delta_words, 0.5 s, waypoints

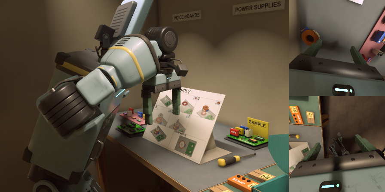R 42 220 805, 0 100 0, -68 0 -73, 110. L 64 418 1949, 5 100 -7, -85 0 -53, 92. Base. Camera 518, -1 20 98, 100 5 0

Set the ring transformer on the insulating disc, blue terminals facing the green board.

R up 1 L right 32 up 1 away 29 tipnear 3 ccw 39 tipright 4 B500500500
